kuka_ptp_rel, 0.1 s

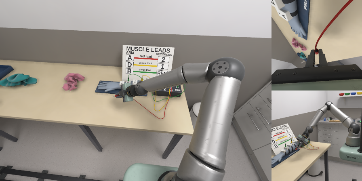R joints 23 51 59 118 7 0 63, 510 330 117, 25 72 -65, -77 -26 -58, 11. Torso joints 506. Base. Head 6 47. Camera 12 158 717, 68 7 -73, 10 -99 0

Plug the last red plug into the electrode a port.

PTP_REL {A1 -1.11, A2 -1.82, A3 -1.24, A4 0.19, A5 -0.78, A6 -1.84, A7 -0.98}
GRIP(0.0)
